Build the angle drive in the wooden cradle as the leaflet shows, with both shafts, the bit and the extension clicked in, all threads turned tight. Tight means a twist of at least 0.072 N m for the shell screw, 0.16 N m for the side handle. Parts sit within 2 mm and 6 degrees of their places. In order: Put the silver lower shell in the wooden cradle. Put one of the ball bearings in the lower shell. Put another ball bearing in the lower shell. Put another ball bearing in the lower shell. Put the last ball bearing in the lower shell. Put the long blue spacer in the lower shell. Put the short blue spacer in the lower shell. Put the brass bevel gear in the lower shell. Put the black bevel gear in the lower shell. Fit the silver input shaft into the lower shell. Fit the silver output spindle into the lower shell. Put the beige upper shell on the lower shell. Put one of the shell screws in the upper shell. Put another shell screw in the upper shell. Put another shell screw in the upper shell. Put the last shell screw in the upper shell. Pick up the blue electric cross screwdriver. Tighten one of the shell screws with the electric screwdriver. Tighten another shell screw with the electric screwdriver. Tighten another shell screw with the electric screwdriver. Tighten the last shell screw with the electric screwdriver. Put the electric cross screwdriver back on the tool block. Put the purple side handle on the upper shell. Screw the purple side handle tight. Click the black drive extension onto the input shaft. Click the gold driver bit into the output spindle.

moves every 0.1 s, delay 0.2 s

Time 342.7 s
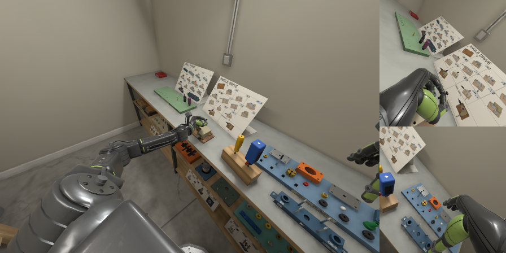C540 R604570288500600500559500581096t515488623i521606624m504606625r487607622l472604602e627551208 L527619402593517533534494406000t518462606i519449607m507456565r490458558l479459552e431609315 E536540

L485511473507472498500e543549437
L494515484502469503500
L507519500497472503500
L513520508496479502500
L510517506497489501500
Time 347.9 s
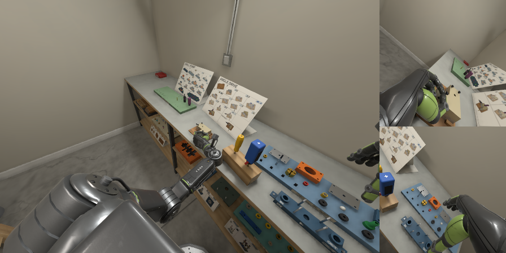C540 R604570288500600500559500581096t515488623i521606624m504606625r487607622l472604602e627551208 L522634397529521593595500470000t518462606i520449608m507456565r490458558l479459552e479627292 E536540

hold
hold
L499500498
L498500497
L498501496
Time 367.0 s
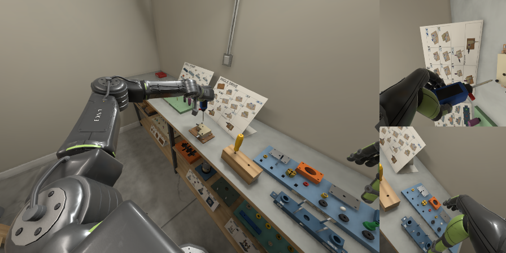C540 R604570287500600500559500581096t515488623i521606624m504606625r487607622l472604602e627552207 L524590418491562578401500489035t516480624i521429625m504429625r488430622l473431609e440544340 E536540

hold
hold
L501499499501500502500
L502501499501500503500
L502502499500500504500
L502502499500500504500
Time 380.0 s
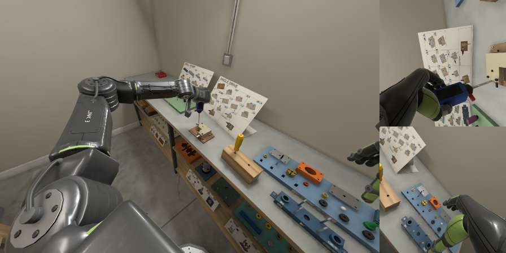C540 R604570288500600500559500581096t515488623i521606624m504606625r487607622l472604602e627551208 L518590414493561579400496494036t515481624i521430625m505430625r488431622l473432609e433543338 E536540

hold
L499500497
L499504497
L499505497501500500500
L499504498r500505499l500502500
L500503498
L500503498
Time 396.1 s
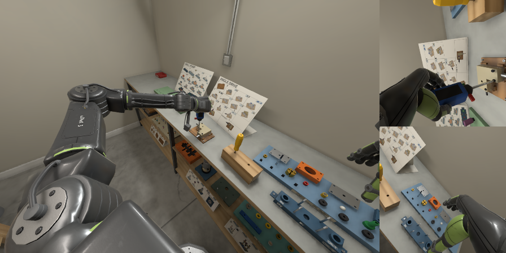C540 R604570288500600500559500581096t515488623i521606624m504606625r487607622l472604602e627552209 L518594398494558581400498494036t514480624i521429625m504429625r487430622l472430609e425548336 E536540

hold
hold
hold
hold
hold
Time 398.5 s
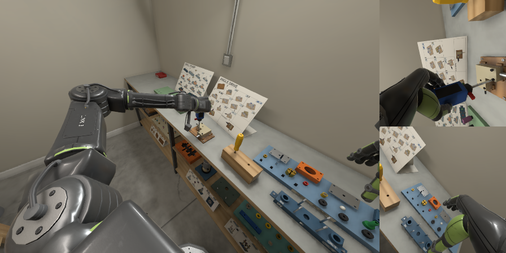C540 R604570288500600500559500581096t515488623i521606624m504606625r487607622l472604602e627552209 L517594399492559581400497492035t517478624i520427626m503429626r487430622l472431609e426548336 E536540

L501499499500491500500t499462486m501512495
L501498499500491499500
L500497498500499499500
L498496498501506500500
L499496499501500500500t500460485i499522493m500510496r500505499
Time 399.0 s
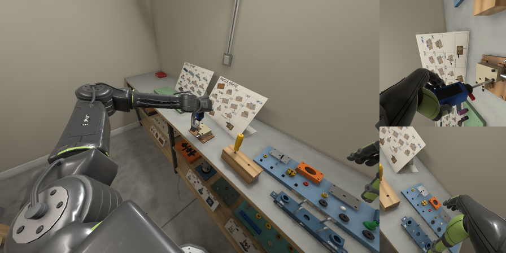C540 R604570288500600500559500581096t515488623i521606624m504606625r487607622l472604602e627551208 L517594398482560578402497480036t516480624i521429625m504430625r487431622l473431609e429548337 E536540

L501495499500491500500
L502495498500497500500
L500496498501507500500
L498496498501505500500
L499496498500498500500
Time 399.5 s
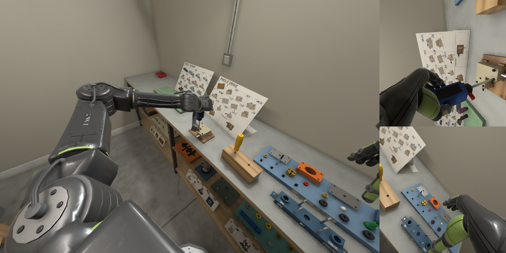C540 R604570288500600500559500581096t515488623i521606624m504606625r487607622l472604602e627551208 L517593398482559578402497480036t516480624i521429625m504430625r487431622l473432609e430548337 E536540

L501496498500498499500
L501496499500501500500
L500496499500502500500t498460485m501510497
hold
hold
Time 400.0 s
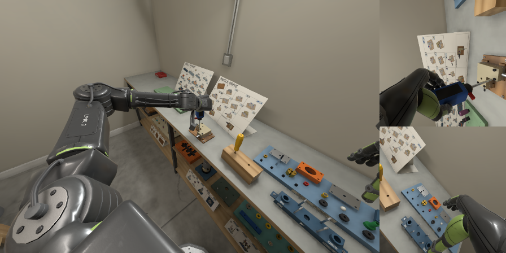C540 R604570288500600500559500581096t515488623i521606624m504606625r487607622l472604602e627551208 L517592398484559579402497482036t516480624i521429625m504429625r487431622l473432609e428547336 E536540

hold
L501494497
L502490494500502500500
L507491488500506501500
L511495483499510502500
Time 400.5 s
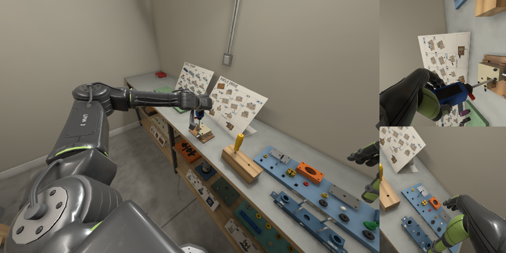C540 R604570288500600500559500581096t515488623i521606624m504606625r487607622l472604602e627551208 L517591398485559579402498483036t515480624i521429625m504429625r487431622l473432609e428547336 E536540

L511498484499509502500e501494500
L507499488500506501500
L503499494500503500500
hold
L500498499
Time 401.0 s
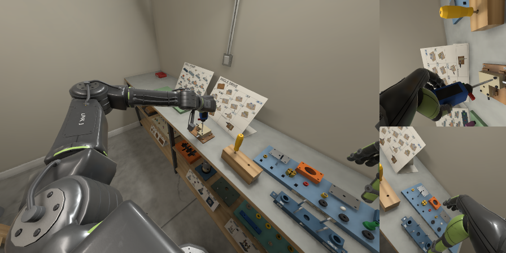C540 R604570288500600500559500581096t515488623i521606624m504606625r487607622l472604602e627552208 L522590391494560580400495496036t515480624i521429625m504429625r487431622l473432609e428545336 E536540

hold
L500498498i500522493r501506499l499502500
L500500498501500500500
L500502499
L500502499501500500500l500504499
hold
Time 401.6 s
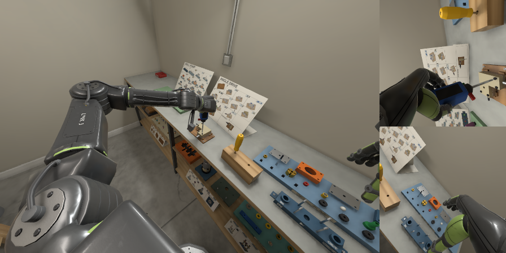C540 R604570288500600500559500581096t515488623i521606624m504606625r487607622l472604602e627552208 L522591391494560580400495496036t515480624i521429625m504429625r487430622l472431609e428546336 E536540

hold
hold
L501497499
L501497500
hold
L500498499
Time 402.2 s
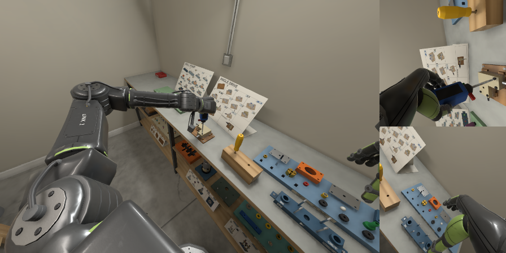C540 R604570288500600500559500581096t515488623i521606624m504606625r487607622l472604602e627552208 L523591392494559580400495496036t515480624i522429625m504429625r487431622l472432609e428546336 E536540

L500498499
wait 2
L500500498
L500502498t498460485r500507498l501503500
L500502498
L500502498
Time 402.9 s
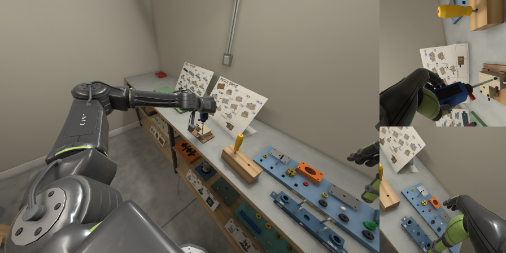C540 R604570288500600500559500581096t515488623i521606624m504606625r487607622l472604602e627552208 L523591392494559580400495496036t515480624i522429625m504429625r487431622l472432609e428546336 E536540

L500503498
L499504498
L499506499
L498508499
hold
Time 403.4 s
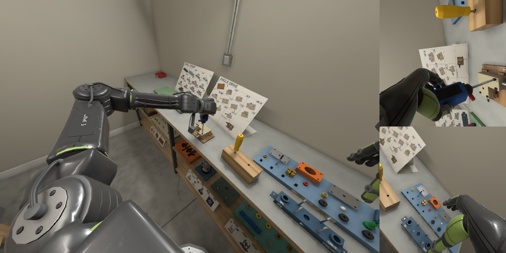C540 R604570288500600500559500581096t515488623i521606624m504606625r487607622l472604602e627552208 L523593392495559581400496496036t514480624i521429625m504429625r487431622l473431609e429547337 E536540

hold
Lt502460485r501506498
L497508500
hold
hold
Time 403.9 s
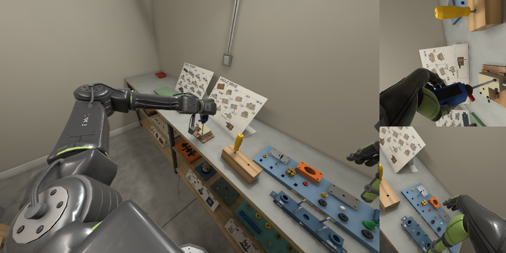C540 R604570288500600500559500581096t515488623i521606624m504606625r487607622l472604602e627552209 L523593392495558581400496497036t513480624i521430625m504430625r487430622l472431609e429548337 E536540

hold
hold
hold
hold
Lt503459485i499520494r500505499
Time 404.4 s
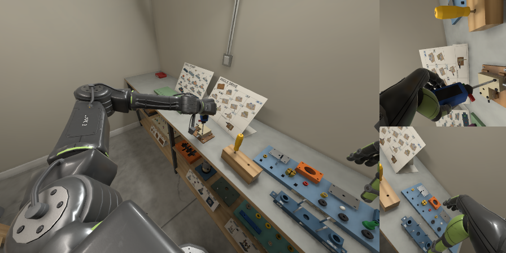C540 R604570288500600500559500581096t515488623i521606624m504606625r487607622l472604602e627552209 L523593392495558581400496497036t513480624i521430625m504430625r487430622l472431609e429548337 E536540

L497508500
hold
hold
hold
hold
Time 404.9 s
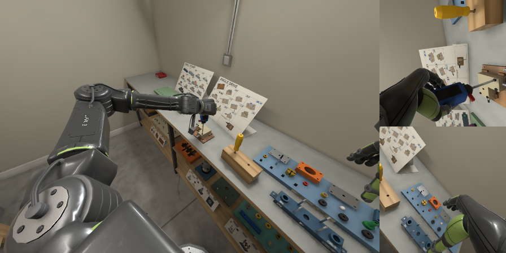C540 R604570288500600500559500581096t515488623i521606624m504606625r487607622l472604602e627552209 L523594392495558581400496497036t513480624i520430625m504430625r486430622l472431609e429548337 E536540

hold
Lt504459485r501506499
hold
hold
L497507499
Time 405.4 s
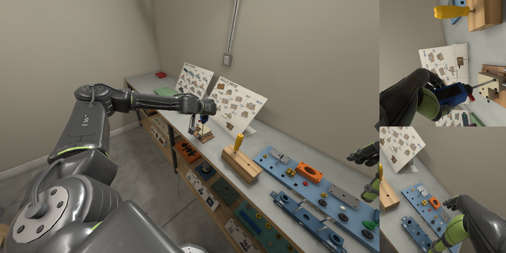C540 R604570288500600500559500581096t515488623i521606624m504606625r487607622l472604602e627552209 L523594392495559581400496497036t513480624i520430625m504430625r486430622l472431609e429548337 E536540

hold
L497507500
hold
L497508500t505459485
hold
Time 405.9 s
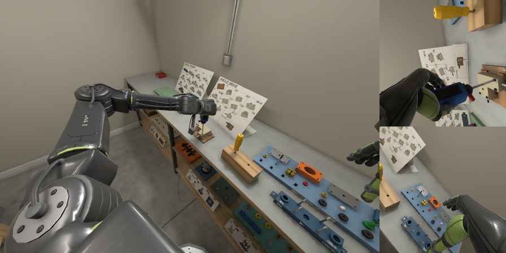C540 R604570288500600500559500581096t515488623i521606624m504606625r487607622l472604602e627552209 L523594392495558581400496497036t513480624i520429625m504430625r487430622l472431609e429548337 E536540

hold
hold
hold
hold
hold
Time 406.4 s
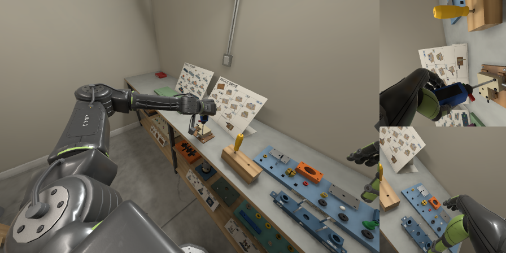C540 R604570288500600500559500581096t515488623i521606624m504606625r487607622l472604602e627552209 L523594392495558581400496497036t514480624i520429625m504430625r487430622l472431609e429548338 E536540

hold
hold
hold
hold
hold
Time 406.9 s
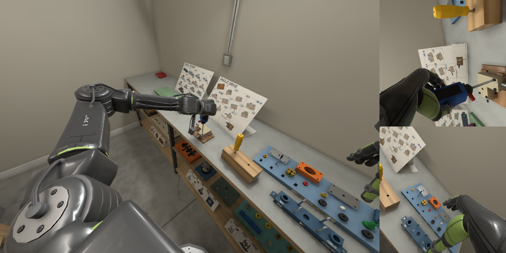C540 R604570288500600500559500581096t515488623i521606624m504606625r487607622l472604602e627552209 L523594392494559581400496496036t514480624i520429625m504430625r487430622l472431609e429548338 E536540

Lt503461486i500523494r501507498
hold
Li500525492m501512496l502504499
hold
hold
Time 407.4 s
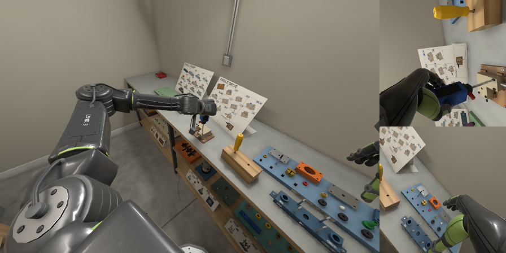C540 R604570288500600500559500581096t515488623i521606624m504606625r487607622l472604602e627552209 L523594392493559581400495495035t517478624i520427626m504428626r487430622l472431609e430548338 E536540

hold
Lt500462487l502503499
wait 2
L498504501500498499500
L499500501500494499500
L500499501500491500500
L500498500500490500500
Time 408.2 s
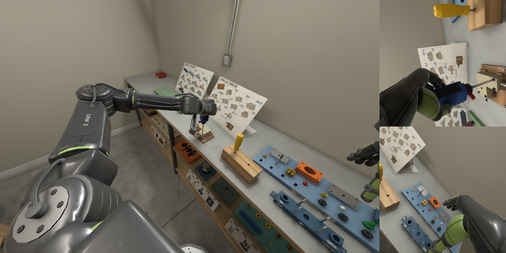C540 R604570288500600500559500581096t515488623i521606624m504606625r487607622l472604602e627552209 L523594392490559580401495491036t516479624i520428626m504429626r487430622l473431609e431548338 E536540

L499497499500498499500t500460485i500522493m500510496l501502500
L498496498501506499500
L499496498501500499500
L501495499501492500500e513496504
L501495499501498500500e504495501
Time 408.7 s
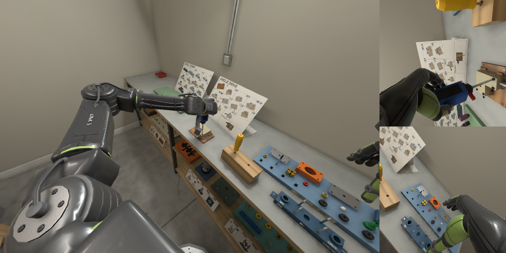C540 R604570288500600500559500581096t515488623i521606624m504606625r487607622l472604602e627551208 L523594392485560579401495485036t516480624i521429625m504430625r487431622l474432609e432548338 E536540

L500495498501507500500
L498497498500504500500
L499496499500497499500
L500496499500498500500
L501496498500502500500
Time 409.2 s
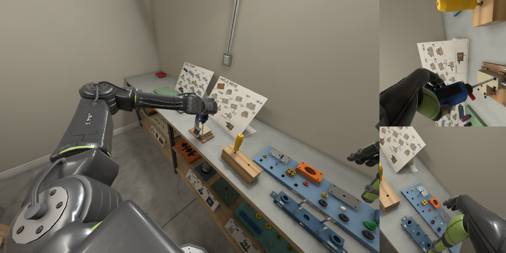C540 R604570288500600500559500581096t515488623i521606624m504606625r487607622l472604602e627551208 L523593392485559579401495484036t516480624i521429625m504430625r487431622l474432609e432547338 E536540

L500496498t499459485i499521494r500505499l499502500
hold
hold
hold
L502493496
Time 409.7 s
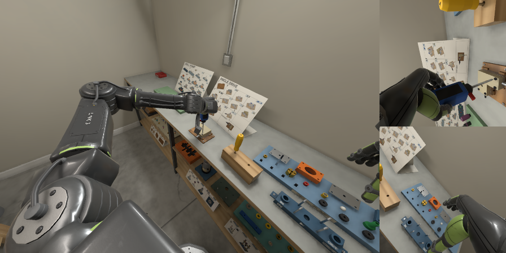C540 R604570288500600500559500581096t515488623i521606624m504606625r487607622l472604602e627551208 L523592392485559579401496484036t516480624i521429625m504430625r487431622l473432609e432547338 E536540

L505487492
L511484483500499500500
L517485472500498501500
L523487459500497501500
L526489450500495500500e534489507
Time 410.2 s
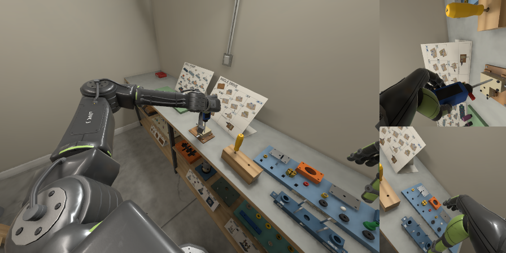C540 R604570288500600500559500581096t515488623i521606624m504606625r487607622l472604602e627551208 L526588387484560579402496483036t515480624i521429625m504430625r487431622l473432609e434545338 E536540

L524491443500494500500e540488506
L520491440501493501500e545487504
L518492439500493501500e550487501
L521492440500492500500e557487498
L529492446500492501500e567490492
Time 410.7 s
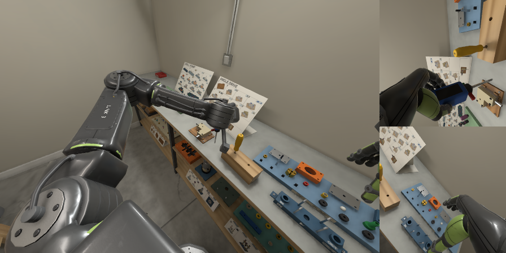C540 R604570288500600500559500581096t515488623i521606624m504606625r487607622l472604602e627551208 L537583360476559577404495473036t515480624i521429625m504430625r487431622l473432609e452539341 E536540

L540493453500493501500e573493485
L549495465500494501500e569497480
L553497476500495500500e562500476
L547501485500496500500
L537505491500498500500
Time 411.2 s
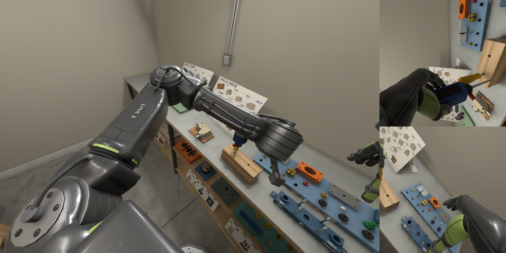C540 R604570288500600500559500581096t515488623i521606624m504606625r487607622l472604602e626551208 L560580335465559573408494461036t515480624i521429625m504430625r487431622l473432609e492535333 E536540

L522509497
L510510500
L502506501
hold
hold
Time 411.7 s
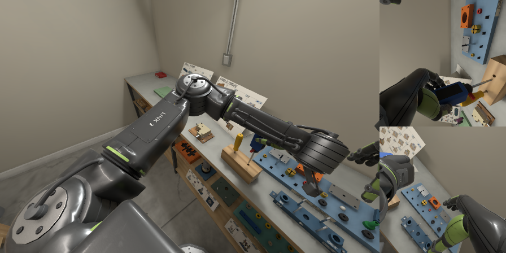C540 R603570288500600500559500581096t515488623i521606624m504606625r487607622l472604602e626551208 L571585332463559572409494459036t516480624i521429625m504430625r487431622l473432609e502538328 E536540

hold
hold
hold
L498498500t498460485r501506498l501503500
L497498500
hold
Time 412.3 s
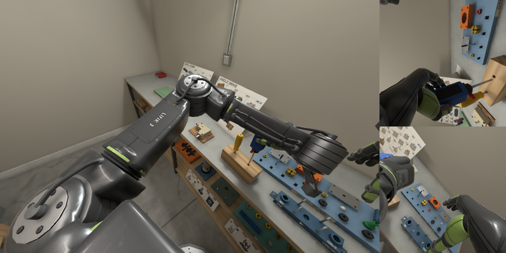C540 R604570288500600500559500581096t515488623i521606624m504606625r487607622l472604602e626551208 L572585333464559572409494459036t515480624i521429625m504430625r487431622l473432609e503539328 E536540

L498498500
hold
hold
L500500500
L501503501501500499500
L501504502
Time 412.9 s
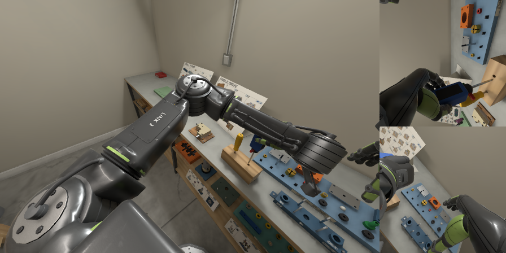C540 R604570288500600500559500581096t515488623i521606624m504606625r487607622l472604602e626551208 L571585333464559572409494459036t515480624i521429625m504430625r487431622l473432609e502539328 E536540

L501503502502500499500
hold
L499499499
hold
hold
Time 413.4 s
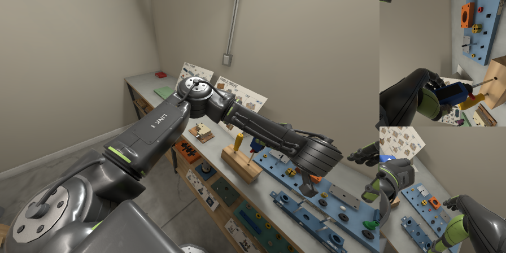C540 R604570288500600500559500581096t515488623i521606624m504606625r487607622l472604602e626551208 L573587334464558573409496459036t515480624i521429625m504430625r487431622l473432609e503540328 E536540

L498502499
L498505499
L498507500
L499505500
L499502500
L498499499500500500500
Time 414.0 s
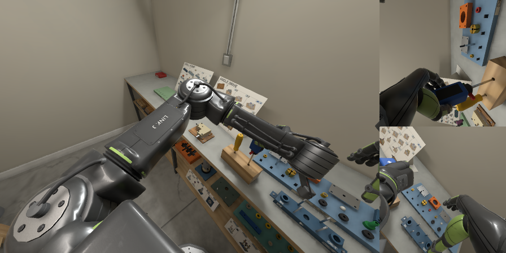C540 R604570288500600500559500581096t515488623i521606624m504606625r487607622l472604602e626551208 L572590334464558573409496459036t515480624i521429625m504430625r487431622l473432609e503541328 E536540

hold
hold
L499504500
L499510500
L498516499e503506499
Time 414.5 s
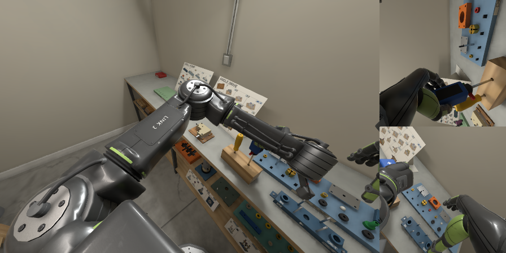C540 R604570288500600500559500581096t515488623i521606624m504606625r487607622l472604602e626551208 L573590334464558573409496459036t515480624i521429625m504430625r487431622l473432609e504542328 E536540

L497524499
L497531500t507459484i500522493r501506498l501502500
L499521502
L498513499
L498508499t501468490i500517495m500508497r500504499
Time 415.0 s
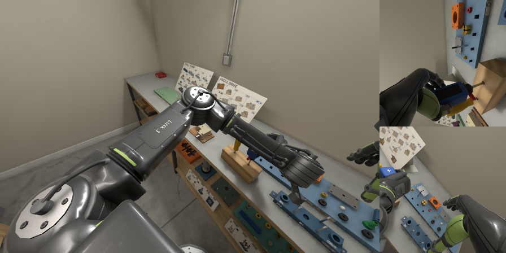C540 R604570288500600500559500581096t515488623i521606624m504606625r487607622l472604602e626551208 L573602334464558573409496459036t516480624i521429625m504430625r487431622l473431609e505548327 E536540

L498504499t500489498i500506499m500503499r500501500l500501500
Lt499501500i500499500m500499500r500499500l500499500
Lt499503500i500497500m500497500r500497500l500496500
Lt499504500i500495500m500495500r500495500l500494500
Lt499515499i500484500m500484500r500486500l500481500
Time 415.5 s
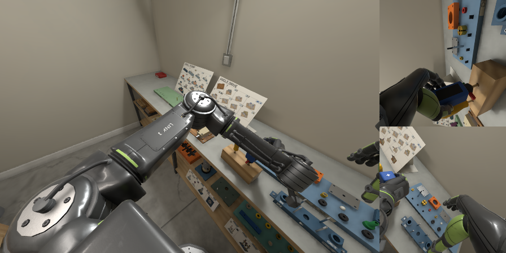C540 R604570288500600500559500581096t515488623i521606624m504606625r487607622l472604602e626551208 L573605334464558573409496459039t516482625i521427625m504428625r487430622l473431609e506550328 E536540

Lr500486500l500482499
Lt500508500i500491500r500488500
Lt500501500m500497500l500497499
hold
Lt500499500
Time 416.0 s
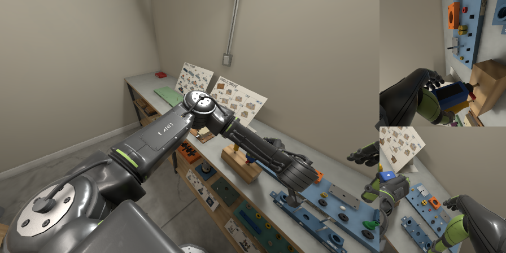C540 R604570288500600500559500581096t515488623i521606624m504606625r487607622l472604602e626551208 L573604334464558573409496459069t515496624i521411626m504412625r487412622l473412610e506550328 E536540

Lt500499500
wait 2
L500496496
L502492491
L505489488
L506487486
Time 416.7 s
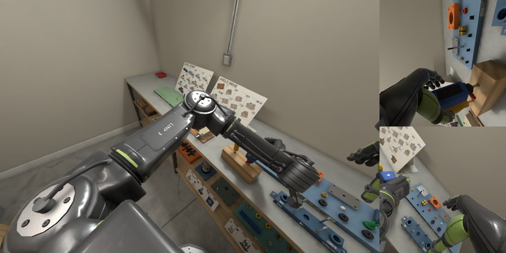C540 R604570288500600500559500581096t515488623i521606624m504606625r487607622l472604602e626551208 L573604333464558573409496459068t515495624i521411626m504412625r487411622l473410609e506549327 E536540

L506481485
L506471484e507493493
L503457490e503484495
L499448498e497472497
L495453506
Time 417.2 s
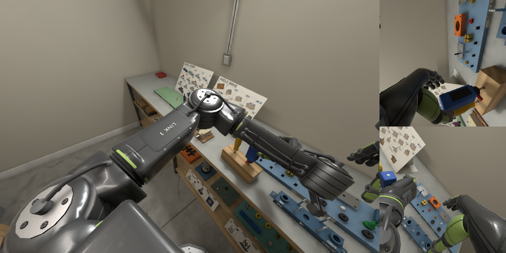C540 R604570288500600500559500581096t515488623i521606624m504606625r487607622l472604602e626551208 L577593325464558573409496459068t515495624i521411626m504412625r487411622l473410609e510546324 E536540

L493466509
L495475506
L499481501
L500490499
hold
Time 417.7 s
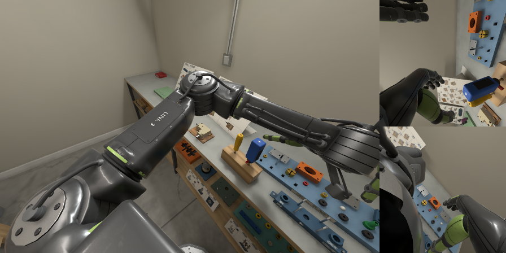C540 R604570288500600500559500581096t515488623i521606624m504606625r487607622l472604602e626551208 L576573328464558573409496459068t515495624i521411626m504412625r487411622l473410609e507535324 E536540

L498499499
hold
hold
hold
B501502499
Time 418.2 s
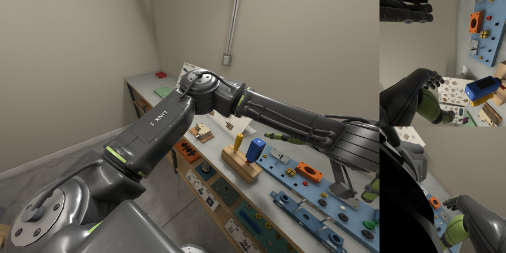C540 R604570288500600500559500581096t515488623i521606624m504606625r487607622l472604602e626551208 L576572327464558573409496459068t515495624i521411626m504412625r487411622l473410609e506534324 E536540

B502507497
B504515494
B507523491
B509531488
B511538486
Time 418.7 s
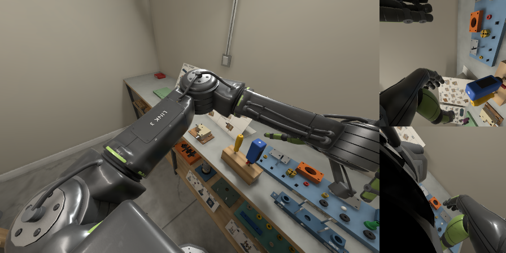C540 R603570288500600500559500581096t515488623i521606624m504606625r487607622l472604602e626552210 L575572328464558573409496459068t515495624i521411626m504412625r487411622l473410609e506534324 E536540

B513545483
B515551481
B517556478
B518559477
B520564475
